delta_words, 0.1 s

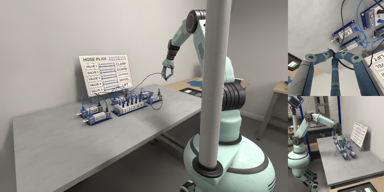R 178 257 1124, -15 97 18, -92 -20 32, 7, tips 0 -18 146, 9 1 143, -8 1 142. Base. Camera 1321, 1 36 93, 100 -3 0

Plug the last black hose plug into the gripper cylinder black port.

R left 35 down 2 away 36 tipaway 1 cw 2 tipleft 9 close 7t500500500i491499496m511498494 B500500500
